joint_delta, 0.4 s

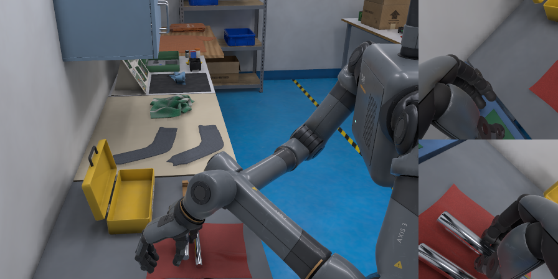R joints 26 13 -53 92 2 -71 49, 544 50 799, -1 -1 -100, 97 25 -1, 7, tips 17 32 123, 24 55 125, 6 55 124, -13 56 121. L joints 8 32 -20 118 14 -80 34, 549 224 886, -1 -1 -100, -100 -2 1, 32, tips 17 -23 124, 26 -71 125, 6 -71 124, -15 -71 121. Torso joints 666. Base. Camera 351 889 1495, 13 -89 -43, -99 -14 -1

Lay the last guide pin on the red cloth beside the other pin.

R497495498472493525508493t502522492i499486494m500494497r500496498 L500500500501500500500499t500500500i500500500m500500500r500500500 B500500500
